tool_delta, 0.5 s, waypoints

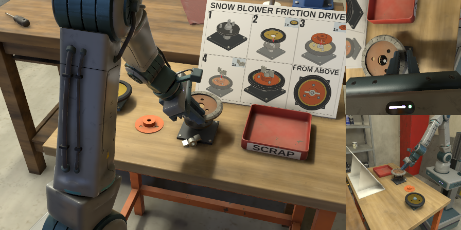R 53 620 813, 57 80 20, -10 30 -95, 15. Camera 718, -1 60 80, 100 2 0

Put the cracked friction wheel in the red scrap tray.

R586495533491503508485
